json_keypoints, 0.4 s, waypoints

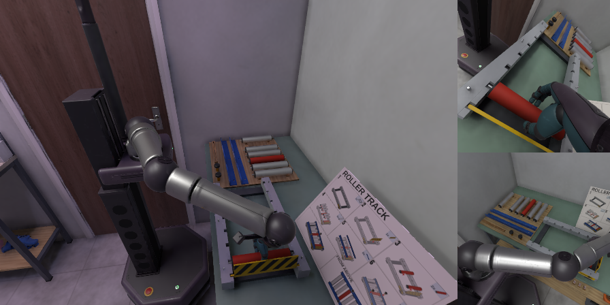R 467 -433 63, -1 -20 -98, 0 98 -20, 39, tips 15 20 125, 24 74 125, 7 74 125, -10 43 56, -22 42 51. Base. Camera 325 -833 745, 9 83 -55, 99 -13 -3
{"arm": {"points": [467.5, -408.7, 180.6, 466.9, -461.6, 68.9, 466.8, -403.6, 57.1], "thumb": [15.2, 20.1, 124.7], "index": [24.1, 74.3, 125.4], "middle": [6.5, 74.3, 125.4], "ring": [-9.9, 43.0, 56.2], "little": [-21.9, 42.0, 51.0]}, "base": [0.0, 0.0, 0.000]}

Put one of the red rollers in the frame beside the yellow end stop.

{"arm": {"points": [467.6, -408.0, 190.9, 467.0, -459.8, 79.0, 466.9, -403.9, 67.7], "thumb": [15.3, 19.7, 124.7], "index": [24.1, 72.0, 125.4], "middle": [6.5, 72.0, 125.4], "ring": [-9.9, 39.2, 62.4], "little": [-21.0, 39.5, 55.8]}, "base": [-0.1, 0.1, 0.000]}
